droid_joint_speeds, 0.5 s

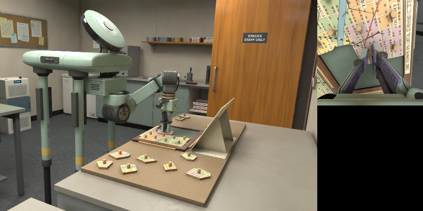R joints -78 110 59 134 55 96 41, 509 15 52, 0 0 -100, -97 25 0, 8. Torso joints 601. Base. Camera 950 -1096 403, -40 90 -20, 91 41 4

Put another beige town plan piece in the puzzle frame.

[0.00, -0.01, 0.01, 0.02, 0.01, -0.01, -0.01, 1.00, 0.000, 0.000, 0.000, 0.000]
